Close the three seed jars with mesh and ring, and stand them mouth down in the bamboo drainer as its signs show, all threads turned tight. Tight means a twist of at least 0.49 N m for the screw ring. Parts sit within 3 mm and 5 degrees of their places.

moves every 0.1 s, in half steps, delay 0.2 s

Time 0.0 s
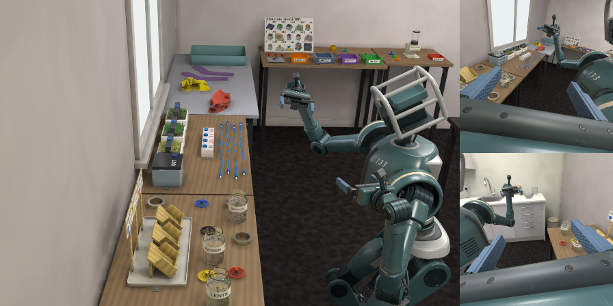C526 R571686733494507400402481504110e610748787 L601693604468507594595506532110e628763561

hold
R500496500 L500496500
R500484500e500484500 L500484500e500484500
R500468500e500468500 L500468500e500468502
R500454500e500454500 L500454500e500454500
R500446500e496448501 L500446500e499446494
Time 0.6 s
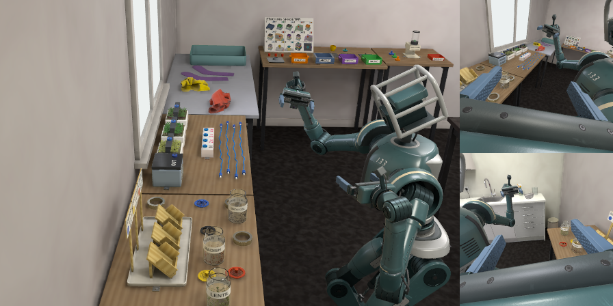C526 R571682733494507400402481504110e610745787 L601690604468507594595506532110e628760561

R500446500e496448501 L500446500e499448494
R500452500e498452500 L500452500e499452496
R500458500e500458500 L500458500e500458500
R500462500e502460500 L500462500e500462502
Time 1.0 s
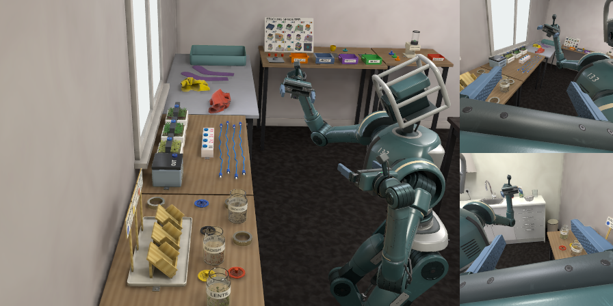C526 R571672733494507400402481504110e610734787 L601679605468507594595506532110e628749560

R500460500e500460500 L500460500e500460502
R500460500e500460500 L500460500e500460502
R500462500e502462500 L500462500e500462502
R500472500e506468499 L500472500e502470508
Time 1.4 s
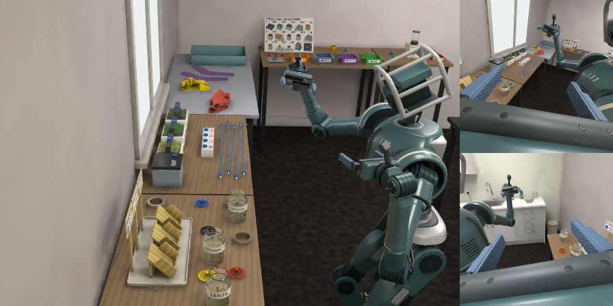C526 R571663733494507400402481504110e610726787 L601670605468507594595506532110e628740560

R500486500 L500484500e502484508
L500496500
hold
hold
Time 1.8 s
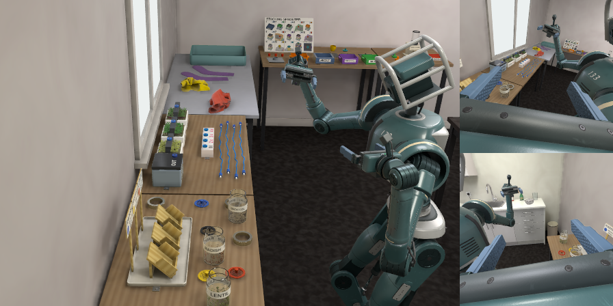C526 R572660733494507400402481504110e611722787 L601667604467507594595506532110e628737562

hold
R500498500
B505498503
B514494508
B526490514
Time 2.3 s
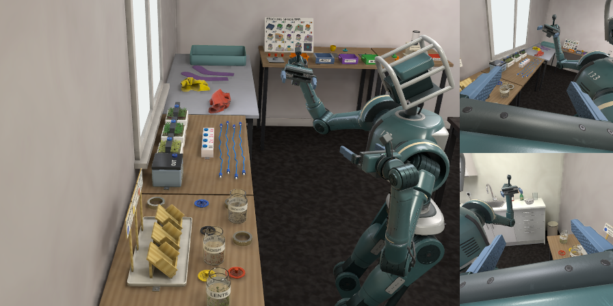C526 R571659733495507400402481504110e610722787 L601666604467507594594506532110e628737562

B537486519
B546482524
B553479529
B559478533
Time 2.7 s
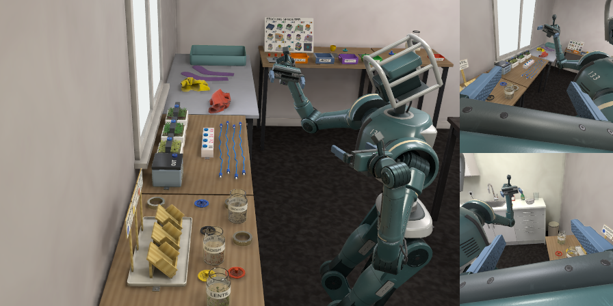C526 R554659733500507400402481499110e590722789 L591666606462507592593506537110e620737565

B563477534
B564476535
B563476534
B560478533
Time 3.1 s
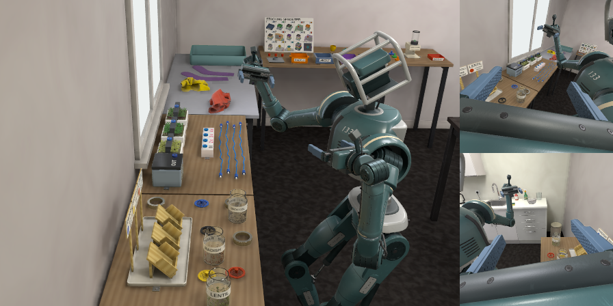C526 R523659731510507401402481489110e553722790 L571667608454507588589506546110e605737570

B555480530
B548482526
B540484522
B529488516
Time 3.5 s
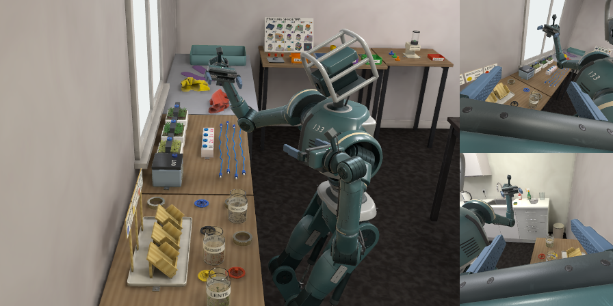C526 R494660726518507402404481480110e520722787 L554667608446507584584506554110e591737573

B519493511
hold
hold
hold
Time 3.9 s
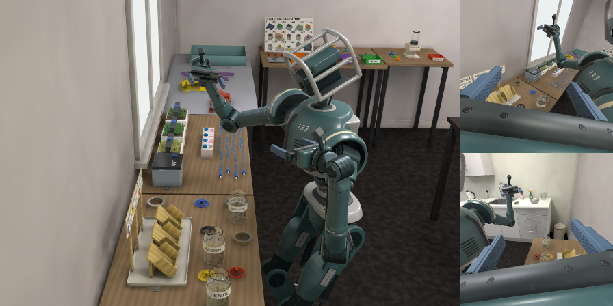C526 R484660723522507403404481477110e507722786 L547667607443507582582506557110e586737574

hold
hold
hold
hold
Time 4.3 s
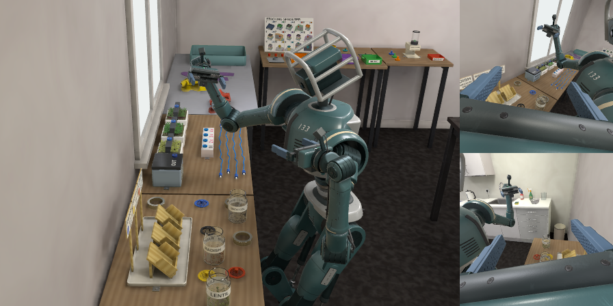C526 R485659723522507403404481477110e508722786 L548666608443507582582506557110e586737573

hold
L498500502
L495498507501504504500e504502501
L491494514502508508500e509504502
L486492522503512514500e513506501
L482492531506514517500e517510504
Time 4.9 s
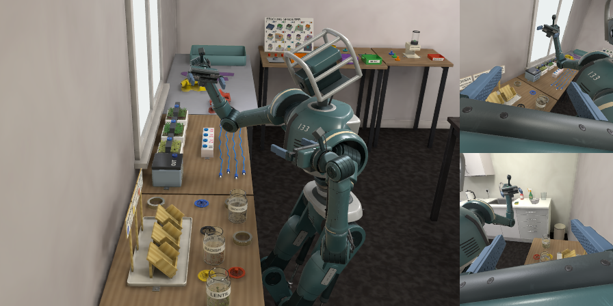C526 R484659723522507403404481477110e507722786 L547666609445506583583507555110e587737574

L477490536509516521500e523510503
L472488537513516522500e528510504
L465490537517514523500e530510506
L458492534524510525500e535512509
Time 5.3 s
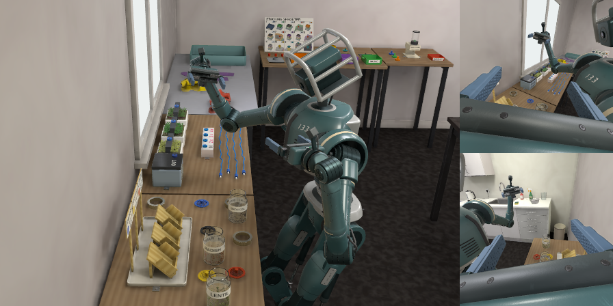C526 R484659723522507403404481477110e507722786 L543664615453495588587516547110e591739574

L451498529528502524500e539514510
L444504523531494520500e541512509
L434514517534486515500e543510509
L426530509535478510500e545508510
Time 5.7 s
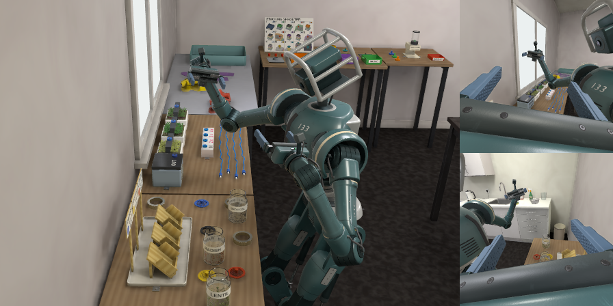C526 R484659723522507403404481477110e507722786 L534663622461472588586522546110e599741576

L418552502533468503500e547506510
L415572497527460492500e549504509
L417596494520454481500e547500510
L423620495512452473500e547496510
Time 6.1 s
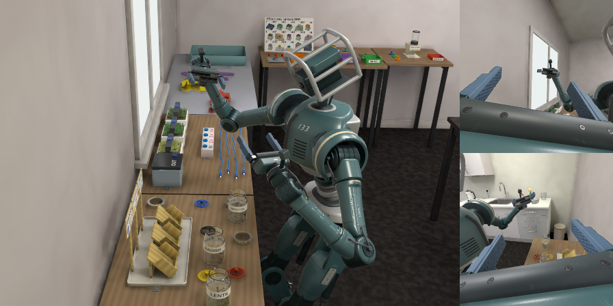C526 R484659723522507403404481477110e507722786 L518671624448451570575513565110e608742578

L436642498502454465500e547494508
L453656502495456458500e544492506
L471664507487462454500e542490505
L490666510481468451500e538488504
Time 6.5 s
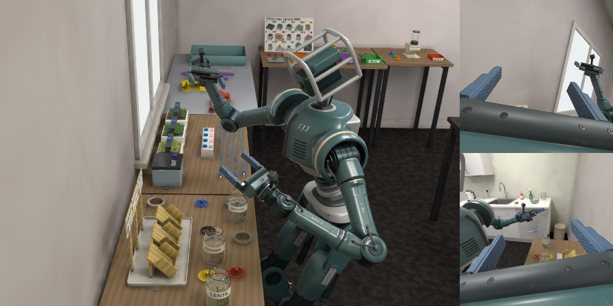C526 R484659723522507403404481477110e507722786 L503697624420461545551495586110e617742580

L507658515477476452500e534486505
L522644517478484456500e529486502
L531626520481490459500e525488501
L533604519482494465500e518490500
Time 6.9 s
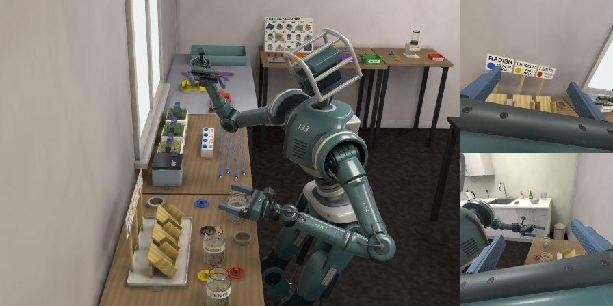C526 R484659723522507403404481477110e507721786 L502731627404495529529494595110e625740582

L530578516485498471500e512490499
L523552511489500480500e508492498
L513528505495500489500e503496497
hold
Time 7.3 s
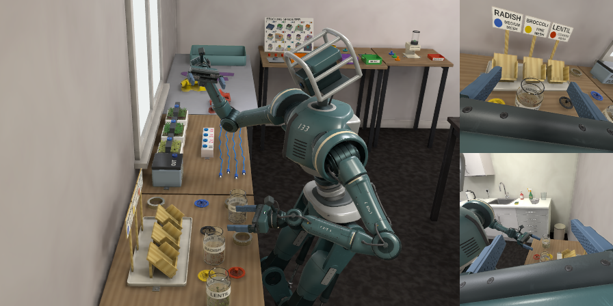C526 R484659723522507403404481477110e507722786 L509751630405521524525499597110e628739582

hold
L500498500
hold
R500508500500500500460 L500504500500500500496
